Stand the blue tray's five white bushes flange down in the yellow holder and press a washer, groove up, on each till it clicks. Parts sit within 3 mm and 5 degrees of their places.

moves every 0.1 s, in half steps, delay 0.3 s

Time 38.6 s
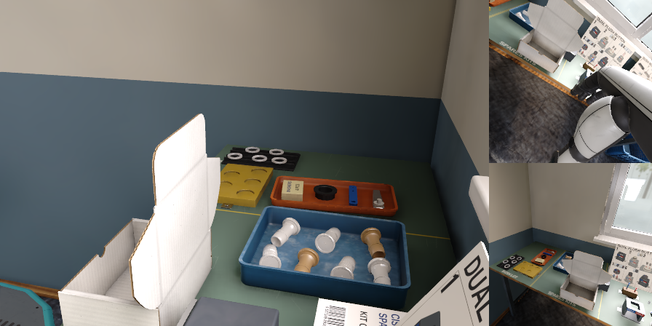C521 R352557398500600500595500468136t521485675i530648677m506649678r482650673l460647646e302457500

hold
B503501500
B511505500
R501500502 B522510500
B533514500
B542518500
B549522500
B554524500
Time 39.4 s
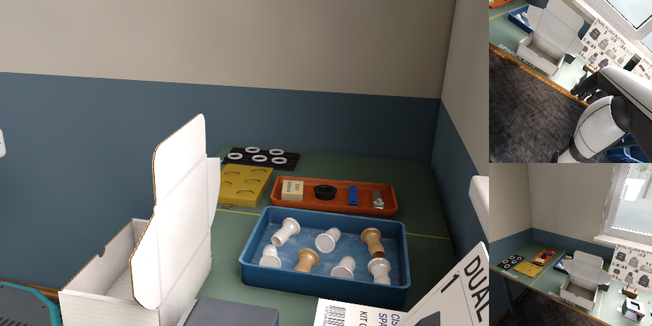C521 R358557398500600500595500468136t521484675i530648677m506649678r482650673l460647646e307457500

B557525500
B559526500
B560526500
B556525500
B550522500
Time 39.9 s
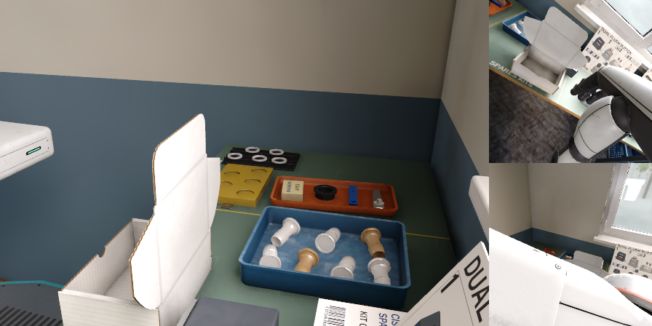C521 R390557401500600500595500468136t521484675i530648677m506649678r482650673l460647646e336457503

B544519500
B536516500
B526512500
B515507500
hold
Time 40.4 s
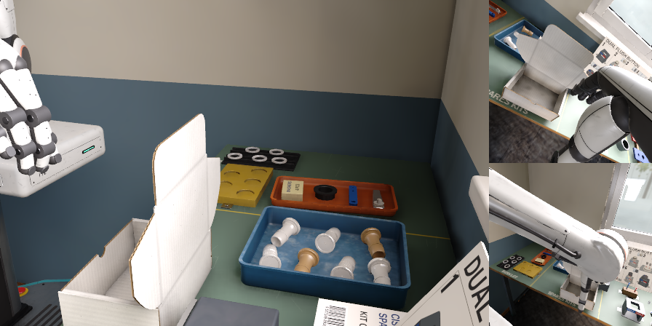C521 R420557403500600500595500468136t521484675i530648677m506649678r482650673l460647646e368457505

hold
B500500500
Ri499500500m500496500
Ri497500500m500472496r500482502l500495503
Ri494500500m501433475r500445491l503462510
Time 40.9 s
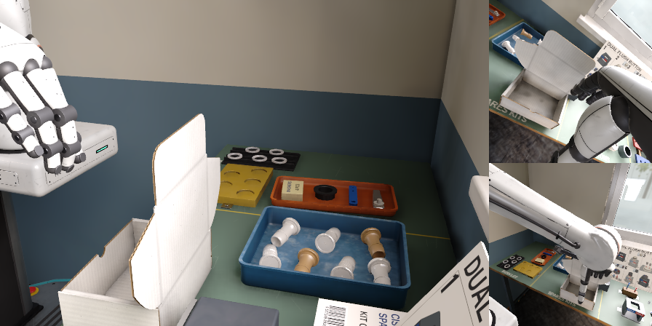C521 R426557404500600500595500468136t521484675i530648677m506649678r482650673l460647646e376457506

Ri493500499m503424442r502415454l509421491
Rm503449437r504432429l510418449
Rm502482458r502472440l505454435
Rr501495473l500492456
Rm500500495l500504485
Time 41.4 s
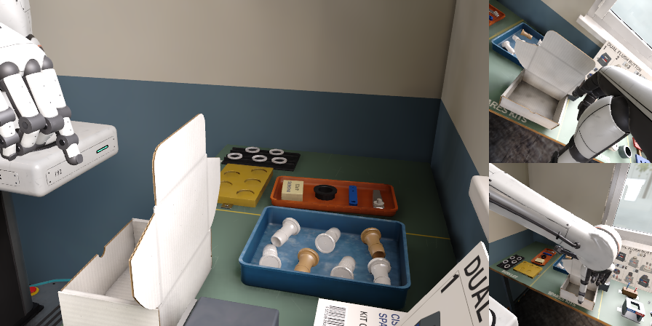C521 R426557404500600500595500468102t521484675i523646677m507569634r484570643l467580647e377457506

R501498502t500501500i500501500r501499494l501501493
R518472514498500504500t500506501i500495500
R545434531495500507500t500511501i500490500
R567416544492498506500t500515501i500488500
R579422549492498506500t500513501i500489500
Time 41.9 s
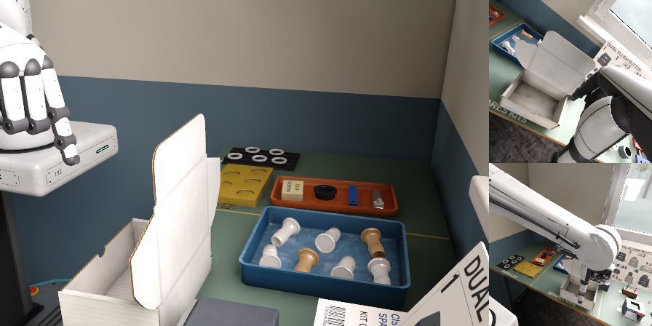C521 R427556404499600500595501467096t521485675i522643678m509562606r486556597l470556587e377457506

R591436551492500506500t500512500i500488500
R597448549492500506500t500512500i500489500
R602462549491500505500t500510500i500489500
R607474548490500503500t500510500i500489500
R609488549490498503500t500510500i500488500
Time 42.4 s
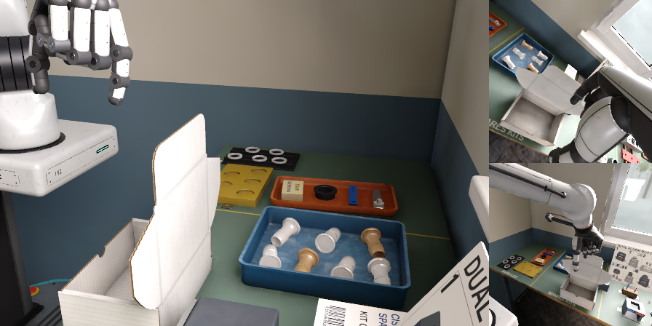C521 R444538415493600493595504468068t522504677i522625678m509562606r486557594l470556585e372458518

R613498546490498503500t500509500i500488500
R612512542490500503500t500510500i500488500
R612522539487500503500t500510500i500495500
R611536535487500503500t499510500i499495500
R610546530487500503500t500500499
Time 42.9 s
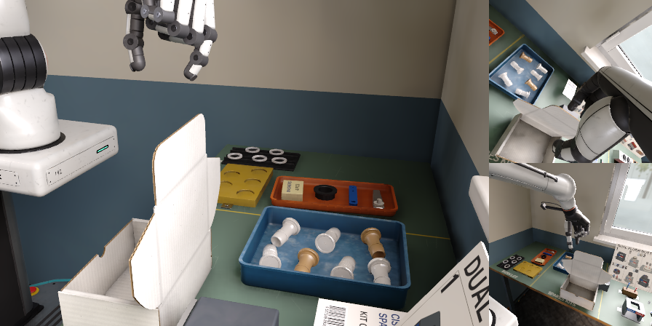C521 R476532429487598483594507468040t522522677i522605678m509562605r486557594l470556585e372457513

R604556523486500501500t501511498i501483497m500500498r500501497l500500498
R599564519484500502500t500503500i500498500m500500501r500501500l500500499
R594574513484500502500m500500501
R589584506481500502500t499500501i499507501l500500501
R581592500481502502500t500501500
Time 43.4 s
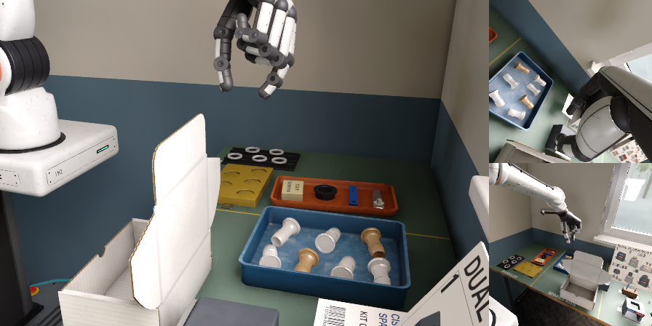C521 R506543437482594471594507466020t522534676i522591677m509562604r486557593l470556584e389458504

R575596495481502502500
R567602485480500500500
R558606480478500502500
R550608476478502502500
R545612473477502503500
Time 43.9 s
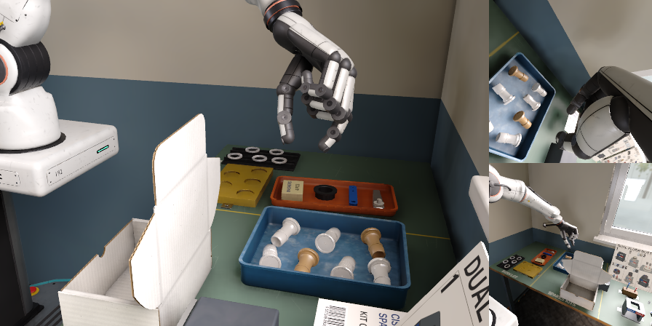C521 R530567438477587456593506463023t521535676i522597678m509562606r486557594l469556585e415467499

R532596473481502502500
R519576475486500501500
R510554477489500499500
R505544481492500499500
R500528487494500499500
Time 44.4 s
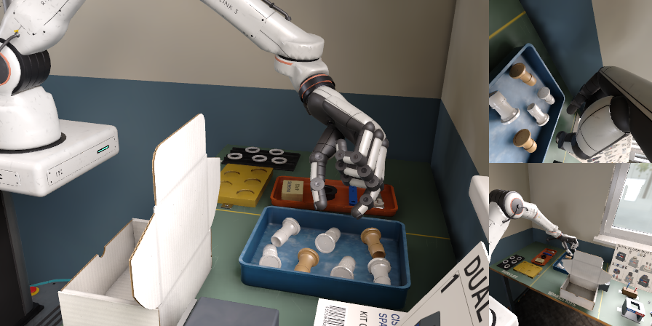C521 R542593432474577443592502461023t521536676i522597678m509562606r486558594l469556585e438484496

R497510492497500500500
hold
R496500498
hold
hold
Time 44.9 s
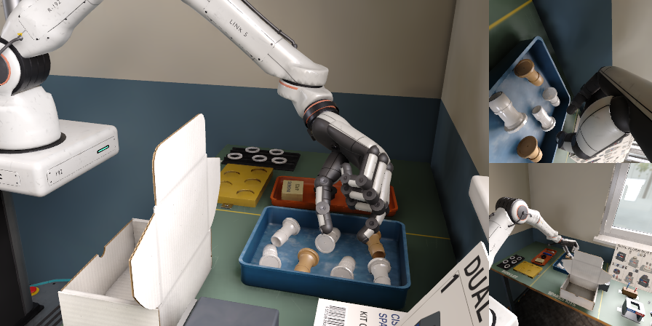C521 R544601429474574438592500461023t521535676i522597678m509562606r486558594l469556585e444491495

hold
hold
hold
R496496498
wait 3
R499512508
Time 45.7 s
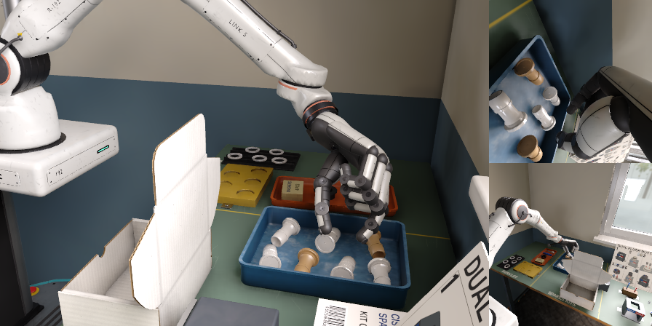C521 R544601428474574438592500461023t521535676i522597678m509562606r486558594l469556585e444491495

R501526514
R502532516
R501532512
R499530506
R498530501
R499530498
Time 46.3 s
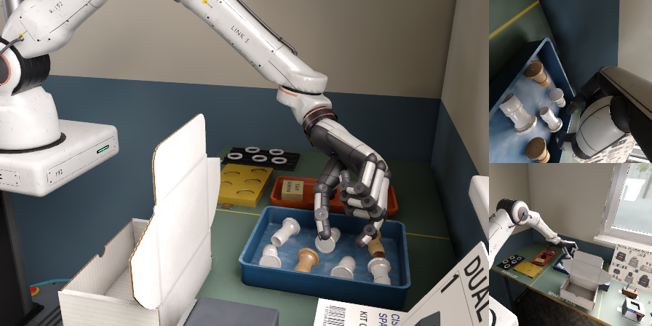C521 R544605431474574439592500461023t521535676i522597678m509562606r486558594l469556585e446493495

R499530498
R497528500
R497520500
R498510501
hold
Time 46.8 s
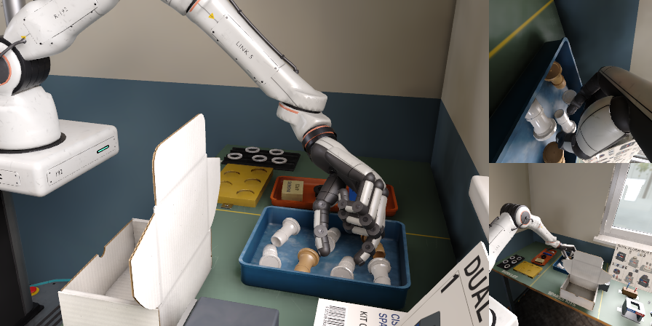C521 R544614431474574439592500460023t521535676i522597678m509562606r486558594l469556585e449498495

hold
hold
R497500500t500505500i500495500
hold
Ri500495500
R499498498t500504500i500495500
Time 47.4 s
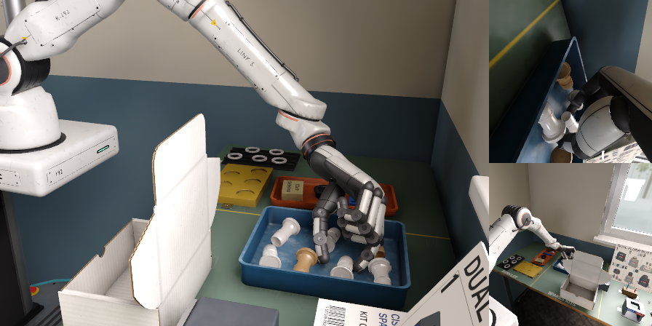C521 R544617432474574438592500461023t521535676i522597678m509562606r486558594l469556585e450499495

Ri500495500
Rt500504500i500494500
Rt499504500i500494500
Rt500504500i500497500
Rt500502499i500496498m500500499r500500499
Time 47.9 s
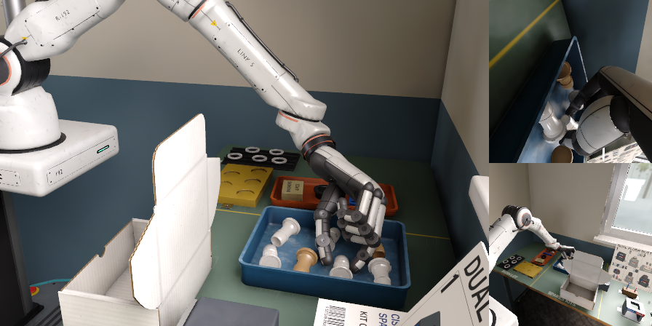C521 R544618431474574438592500461013t522542676i522590678m509562606r486558594l469556585e450499495

R497494502500502500500t501506498i501492497m500500496r499500496l501500497
R496466518502506506500t501511497i502488496m500499495l501501496
R495438539506510511500m500500495r500500496
R487430568515512516500t501512497m500500495r500500496l501501496
R475442588524512521500m500500496r500500496
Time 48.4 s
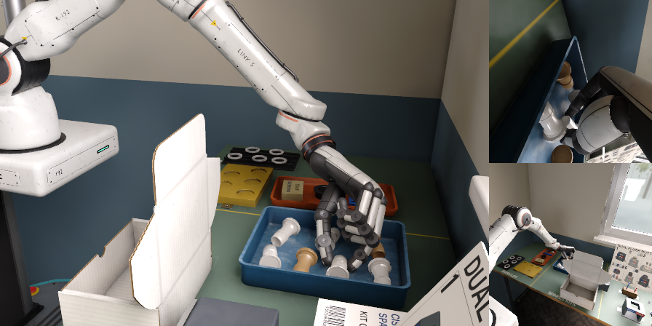C521 R544617432473574439592500460008t521544676i522585678m509562604r486558593l470556584e450499495

R467454594534506521500m500500496r500501496l501501497
R465462591542500521500i501489497m500500496r500501496l500501497
R463470585545494518500m500500496r500501496l500501497
R461476584548490516500i502489497m500500496r500501496l500501497
R459480578551488513500m500500496r500501496l500501497
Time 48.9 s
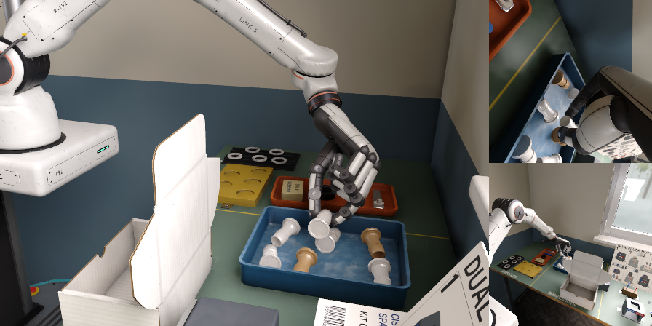C521 R539603451458578454587520455007t521545676i522585678m509562597r486558586l470557578e445491501

R463482572553486509500
R462486571553484506500m500501497r499502498
R459488571555484505500
R461490566556484500500
R461492566558484496500
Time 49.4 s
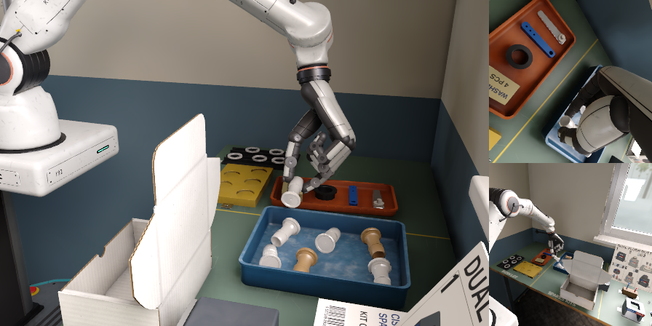C521 R529598472450584480586545475007t522545676i523585678m509562591r486559581l469559573e437483500

R457494569558488493500
R456496567557490491500
R455500569557494488500
R452504568557498486500
R449506568558504483500
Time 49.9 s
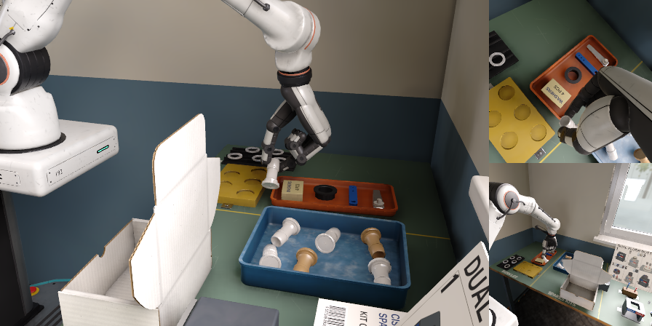C521 R518596494451585516587547516007t522545676i523585678m509563589r486560580l469559573e431478495

R449510568555508482500
R448516566550516483500
R445524563546522484500
R450530550537524489500
R457534536527520492500
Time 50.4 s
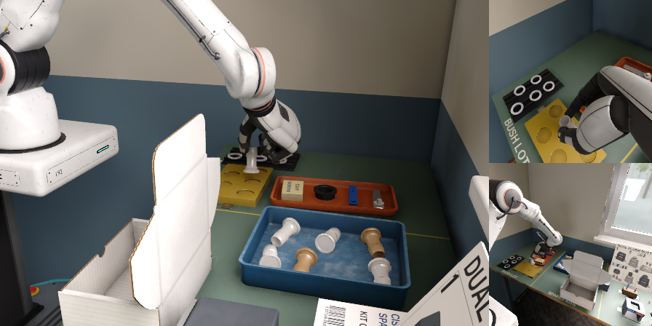C521 R507596513460576552590524536007t522545676i523585678m509563589r486560580l469559573e428476490

R473522521515512496500
Rt502511497m500501500r500501499
hold
hold
R493496495495500509500
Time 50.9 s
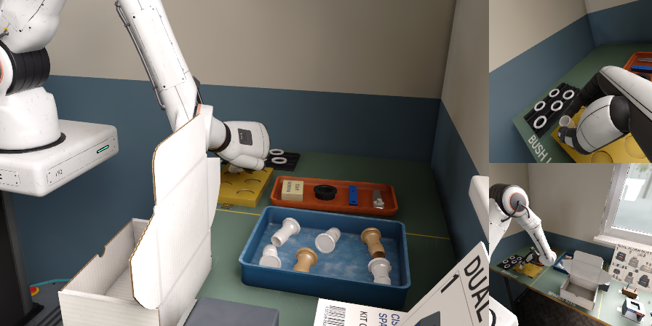C521 R495603528479558579597503524007t522545676i523585678m509563589r486560580l469559573e429479486

R488494491490500516500
hold
R496498498497500502500
hold
hold
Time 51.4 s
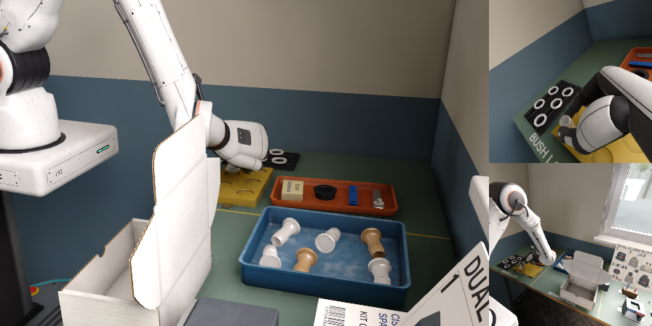C521 R494603528476559577597510523008t522545676i523585678m509564589r486561579l469559573e427477487

R497506500
R497516500502498496500
R500518500
R500514500
hold
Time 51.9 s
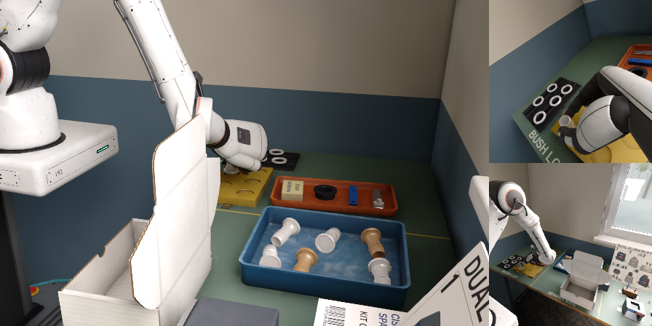C521 R494604527475559577597511523008t522545676i523585678m509564589r486561579l469559573e427477488

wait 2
R497500500t501508498i501492498
Rt500503499i500497499
Rt500499500i500501500
Rt500499500i500501500
Rt500498500i500502500
Rt500498500i500502500
Rt500494500i499507500m500499502r500499502l500499502
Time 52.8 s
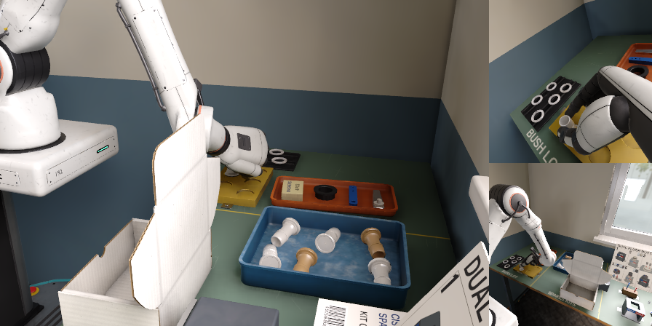C521 R494606527476559577597509523009t523544676i523586678m509564589r486561579l469559573e430479486

Rt499492500i499509500m500501505l500500504
Rt499495500m500499506r500497508l500498504
Rm499498511r500498506l501497508
Rm499499507l501498506
Rm499502505r500500503l500501504
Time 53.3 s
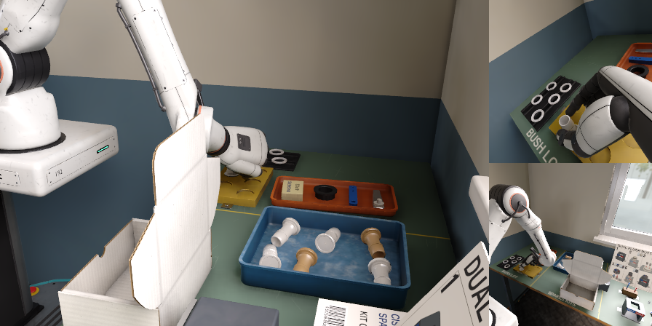C521 R494606527476559577597509523019t522538676i522593678m509564591r486560581l469559574e430479486

R498496497500502503500m500500503r500500503l501500503
R500486484499508511500m500500503r500500503
R507476469499516521500r500500503
R511476459501520530500m500500503r500500503
R513486455502522534500l500500501
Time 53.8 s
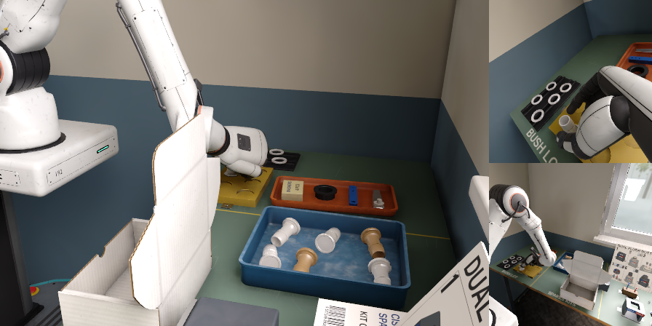C521 R494606527476559577597510523023t522536676i522597678m509563601r486558589l469557583e430479486

R515490455499522534500r500499502
R515492458497522535500
R515492460497522535500
R514492463497522535500
R513492465496522534500
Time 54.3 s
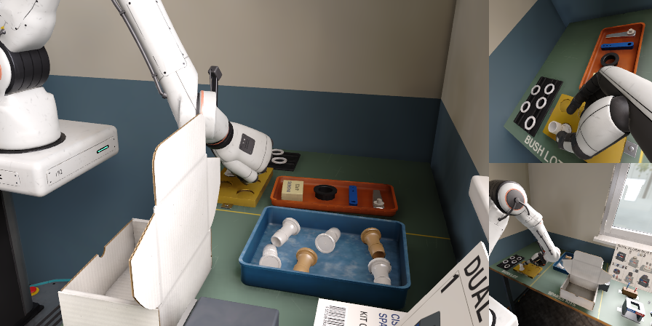C521 R497602517475552582593537505022t522536676i522597678m509562605r486557593l469556585e425476485

R513492465494524535500
R513492465494524535500
R512492467493524533500
R512492467493526533500
R511492466492528535500
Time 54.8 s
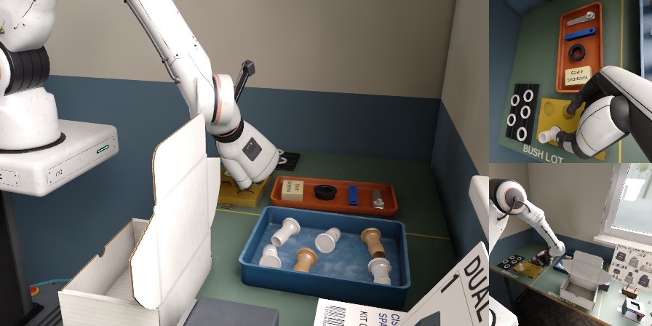C521 R501600507478546586574565485022t522536676i522597678m509562605r486557594l469556585e424475485

R511494466492530535500
R511492466492530535500
R511492466489530534500
R511492466487532535500
R511494466487534535500
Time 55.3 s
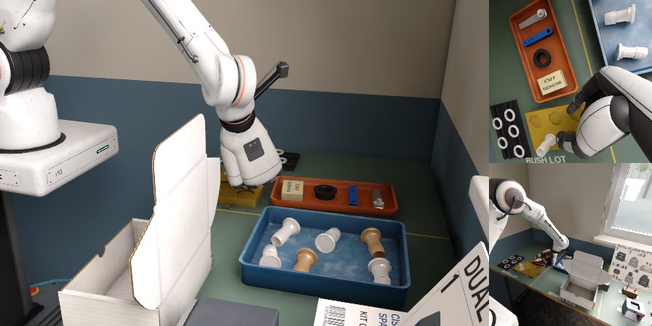C521 R506598497487545588543583464022t522536676i522597678m509562605r486557594l469556585e424475485

R510494464484536535500
R509494463483536534500
R512492463483538534500
R512494463480538533500
R510496464479538532500
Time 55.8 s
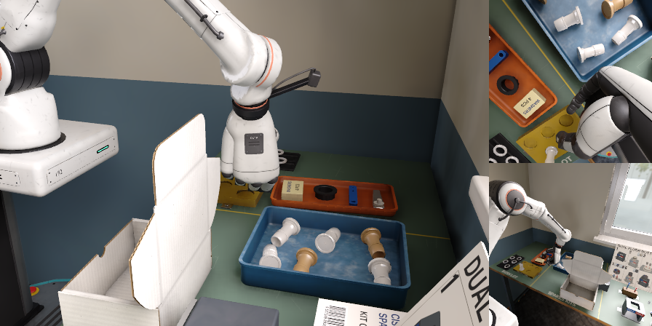C521 R510597488498552586505585448022t522536676i522597678m509562605r486557594l469556585e426477486

R509496463478538530500
R509496463477538529500
R509498463474538528500
R509500463473538527500
R507502464471538525500
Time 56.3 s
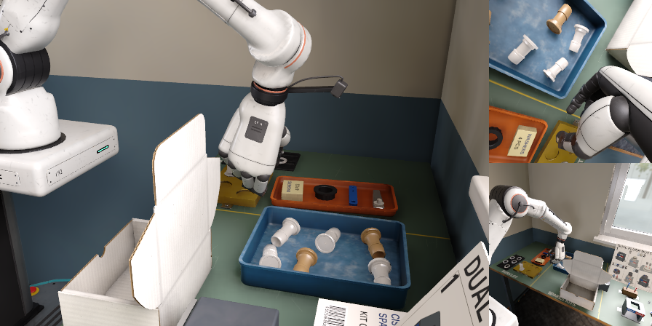C521 R513596476510568573460570441022t522536676i522597678m509562605r486557594l469556585e431480486

R506502462469538522500
R506504462468538520500
R506506462466538519500
R504510463464536518500
R503512465461534515500
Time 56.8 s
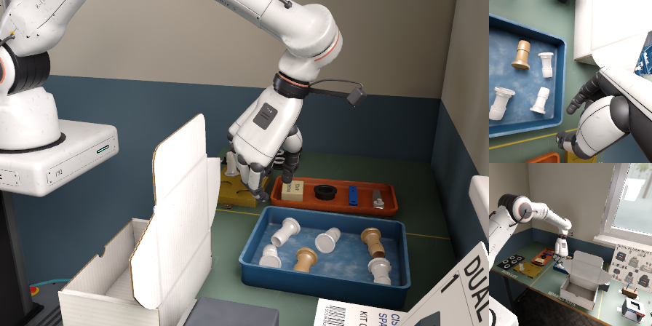C521 R516597464514587548425541448022t522536676i522597678m509562605r486557594l469556585e439488487

R500514464459534512500
R498516466459534509500
R497520467458532508500
R495522468457530506500
R492522471460526504500
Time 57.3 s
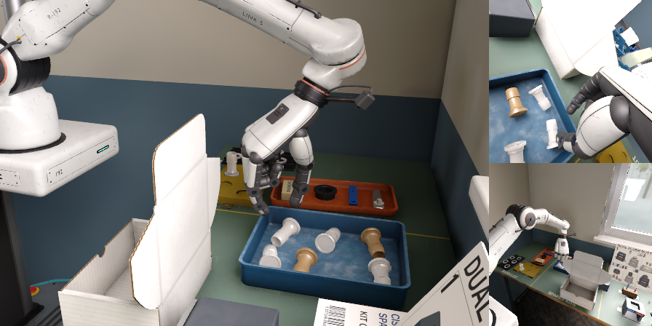C521 R518601449509599506405510471022t522536676i522597678m509562605r486557594l469556585e448498488

R490520475467520500500
R492512486482510499500
R496504495
R497498500500500500500
R497498500
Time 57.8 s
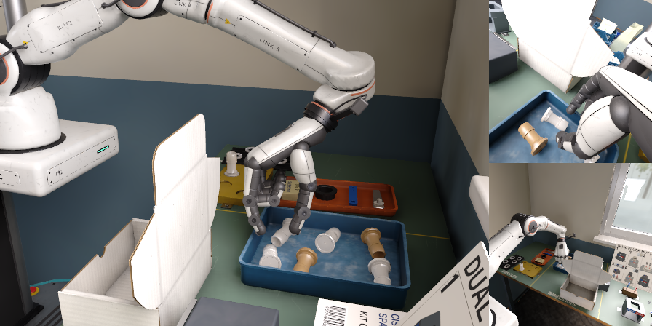C521 R516606439502595468400500496022t521536676i522597678m509562605r486557594l469556585e454509489

R497500500
R499510498
R501520494
R503524495
R506524498
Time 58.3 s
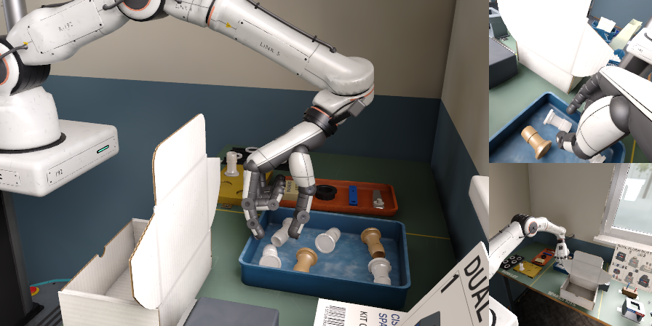C521 R516607438501594466400500497022t521536676i522597678m509562605r486557594l469556585e454509489

R508524501
R508522501
R507520502i499501500
R506516501
R502508499
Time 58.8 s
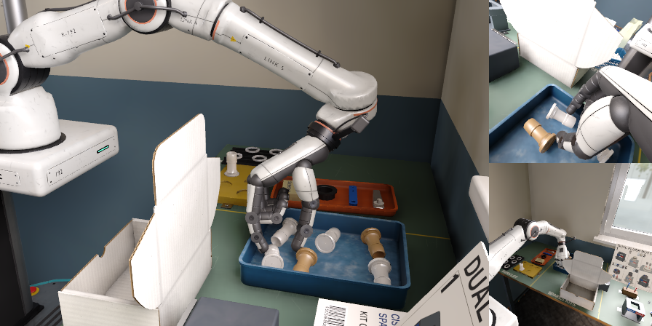C521 R518614437501594466400500497022t521536676i522596678m509562605r486557594l469556585e456515488

hold
hold
hold
R498500497t500504501i500494500
R497500492
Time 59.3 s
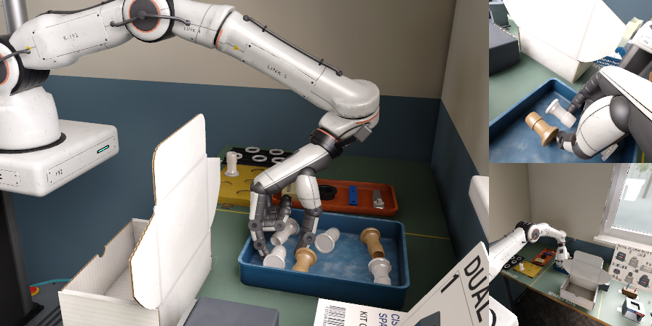C521 R519617437501594466400500497022t521536676i521597678m509562605r486557594l469556585e458519488

Rt500504500i500493500
Rt500506500i500494500
Ri501493500
Rt500505500i501493500
Rt500506500i501493500
Rt500505499i500496499l501500499
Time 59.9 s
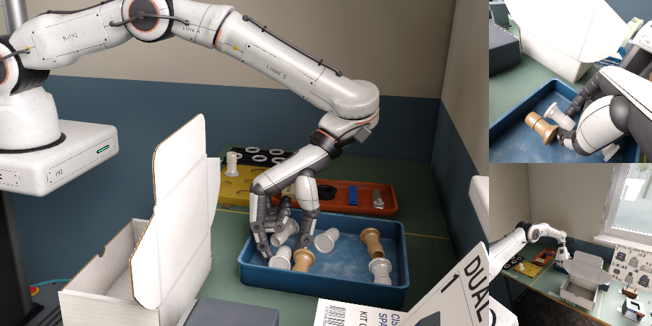C521 R519617436501594466400500497014t522541677i522590679m509562605r486557594l469556585e458519488

Rt500509497i501492497m500500496r500501497l501500497
R498496501500498503500t501514495i502488495r500500496l501500496
R493476511498484507500i502488496m500500495r500500496
R489456524495468514500t501509497i501492497m500500495r500500496l501501496
R485448540492458519500t501507498i501493498r500500496
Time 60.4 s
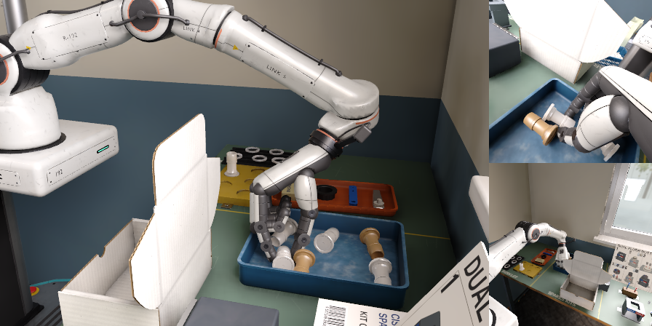C521 R519617436501594466400500497008t522544677i522585679m509563605r486557593l470556584e458518488

R485456550491452525500t501509498i501492498m500500496r500500496l501501497
R486464554492450529500t501511497i501491497m500500496r500501496l500501497
R488468555493452531500t501512497i501489496m500500496r500501496l500501497
R490472559493454531500t502513497i502488496m500500496r499501496l500501497
R491476560492454532500m500500496r499501497l500501497
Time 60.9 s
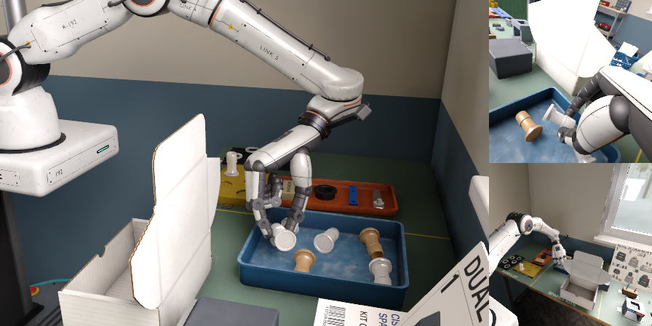C521 R516608444500592462406486468008t521545676i523585678m509563597r486557586l470557578e454506497

R491482560492456535500m500501496
R491486560493458536500i501489497m500501497r500502498l500501498
R493488559494458538500
R494488558494458538500
R496490559494460538500r499502499
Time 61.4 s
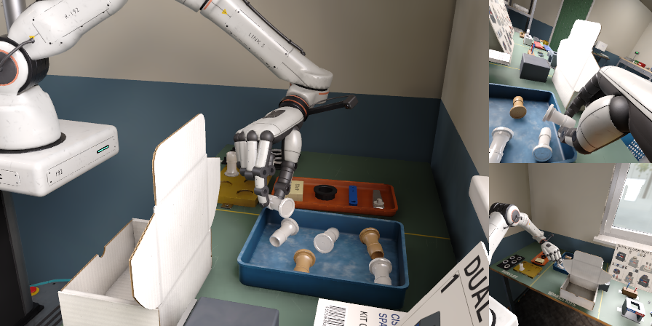C521 R514601458493589455434462436008t521545676i523584678m509563591r486558581l469559574e451498511

R494494561494460538500
R494496558492460539500
R494496558492462539500
R496498559492462539500
R496500559492462539500
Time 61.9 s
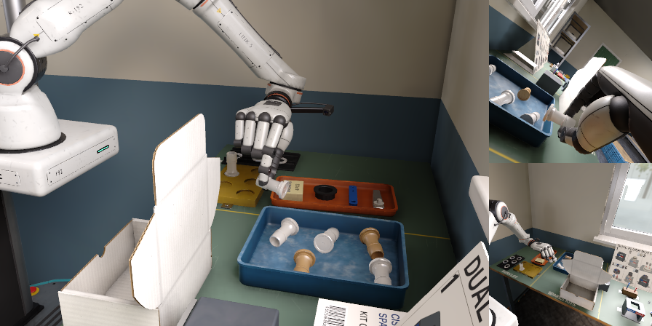C521 R512598474482582445480442421008t521545676i522585678m509564589r486560579l469560572e448495523

R496500559492462539500
R496502556490462539500
R496504556490462539500
R494506558490462539500
R494504558490462539500
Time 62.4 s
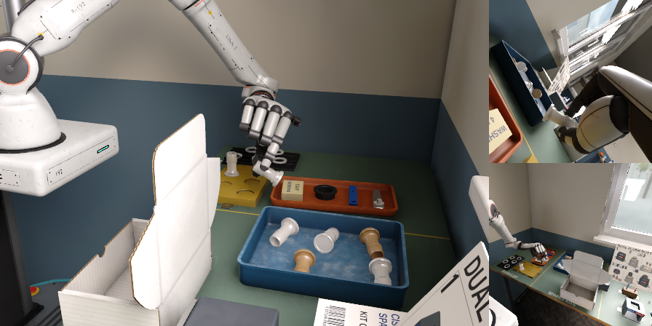C521 R511597491476567430537439430008t521545676i522585678m509564589r485561579l469560572e444494534

R493506556490464539500
R493506556488464537500
R494508558487462538500
R493508556486460537500
R494510553487460535500
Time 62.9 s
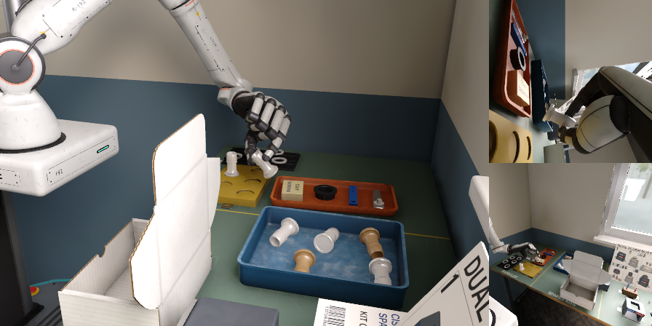C521 R510598505481551416575453454008t521545676i522585678m509564589r485561579l469560572e439493543

R492512552486460534500
R492512552485460532500
R494514553485458532500
R494516551483458531500
R493520543485462527500
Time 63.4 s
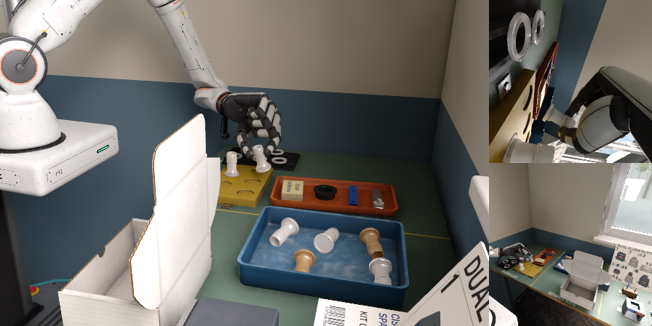C521 R510600520499534406598480492008t521545676i522585678m509564589r485561579l469560572e433490550

R494522538489466521500
R497514522494480512500
R498504507
Rt503510497i501490497
Rt503506498i501494498
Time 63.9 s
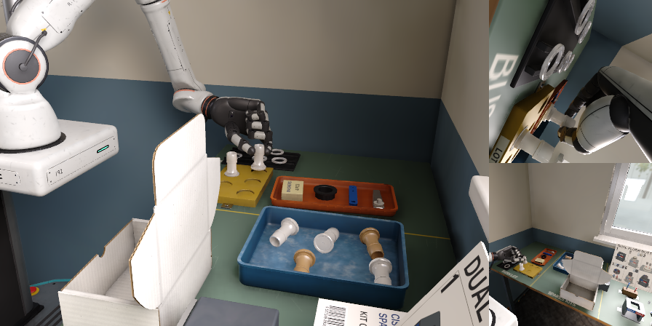C521 R510605535530520407594512533008t521545676i522585678m509564589r485561579l469560572e427488553

Rt502505499i500495499m500500501r500500501l500499501
Rm500499502r500500502l501499502
hold
R500498497i501494498m500499502r500500501
hold
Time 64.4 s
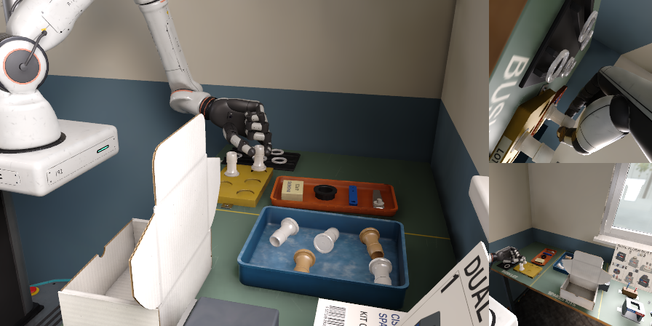C521 R510605536532520408593514535009t523545676i522585678m509564589r485561580l469559572e427488553

hold
hold
R498506501
R497514502
R497514500
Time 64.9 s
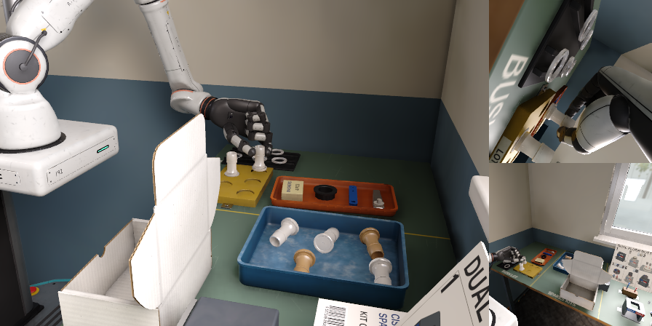C521 R510605536532521407593514535008t523545677i522585678m509563592r486560582l469559574e427488553

R499510498
R499506498
hold
Rt500507498r500500501l501500501
Rt500508498i501493498m500501500r500500499l501500500
